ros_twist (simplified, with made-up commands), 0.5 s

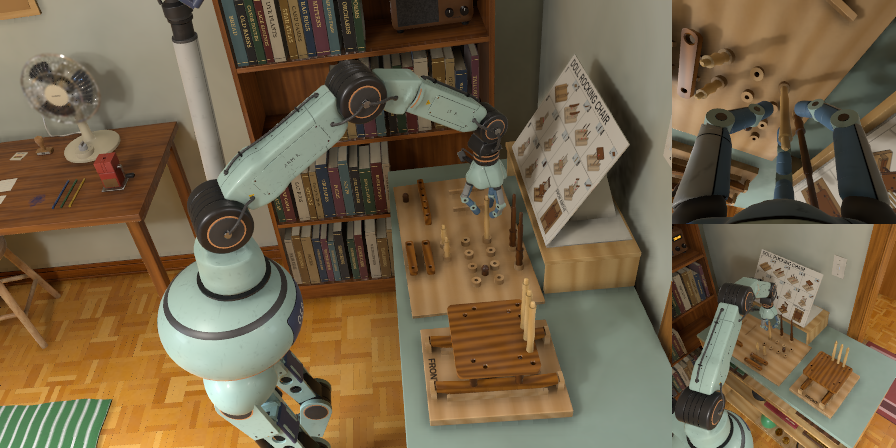R 574 244 121, 0 1 -100, 100 4 0, 29, tips 0 -23 146, 20 11 146, -20 11 146. Base. Camera 379 -1042 1165, -11 77 -63, 99 2 -15

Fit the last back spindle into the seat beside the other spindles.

twist: {linear: {x: 0.000, y: 0.000, z: 0.000}, angular: {x: 0.00, y: 0.00, z: 0.00}}
gripper: {position: 0.015}
thumb: {thumb_x: 0.000, thumb_y: 0.017, thumb_z: 0.000}
index: {index_x: -0.015, index_y: -0.009, index_z: 0.001}
middle: {middle_x: 0.016, middle_y: -0.009, middle_z: 0.001}
cmd_vel: {linear: {x: 0.000, y: 0.000}, angular: {z: 0.000}}
